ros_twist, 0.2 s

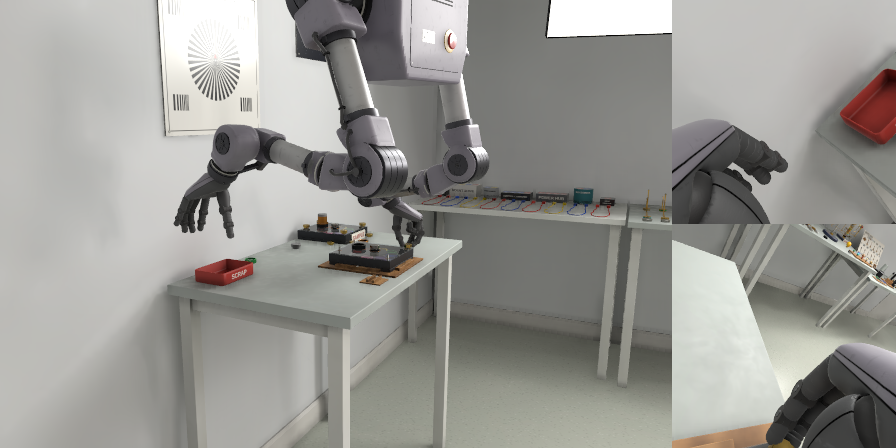R 208 -380 59, 1 -1 -100, -54 -84 0, 14, tips 12 31 123, 21 57 124, 5 64 126, -12 41 58, -27 39 53. L 311 279 191, 0 0 -100, -100 0 0, 96, tips 15 12 123, 26 -105 124, 5 -107 125, -16 -106 122, -40 -102 103. Base. Camera -664 1054 434, 61 -77 -19, -78 -63 0

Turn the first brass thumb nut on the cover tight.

right_twist: {linear: {x: 0.000, y: 0.000, z: 0.000}, angular: {x: -0.01, y: 0.00, z: -0.03}}
right_gripper: {position: 0.000}
right_thumb: {thumb_x: -0.008, thumb_y: -0.032, thumb_z: 0.016}
right_index: {index_x: 0.001, index_y: 0.016, index_z: 0.005}
right_middle: {middle_x: 0.000, middle_y: 0.020, middle_z: 0.010}
right_ring: {ring_x: 0.000, ring_y: 0.003, ring_z: -0.006}
right_little: {little_x: -0.001, little_y: 0.006, little_z: -0.006}
left_twist: {linear: {x: 0.000, y: 0.000, z: 0.000}, angular: {x: 0.00, y: 0.00, z: 0.00}}
left_gripper: {position: 0.096}
left_thumb: {thumb_x: 0.000, thumb_y: 0.000, thumb_z: 0.000}
left_index: {index_x: 0.000, index_y: 0.000, index_z: 0.000}
left_middle: {middle_x: 0.000, middle_y: 0.000, middle_z: 0.000}
left_ring: {ring_x: 0.000, ring_y: 0.000, ring_z: 0.000}
left_little: {little_x: 0.000, little_y: 0.000, little_z: 0.000}
cmd_vel: {linear: {x: 0.000, y: 0.000}, angular: {z: 0.00}}
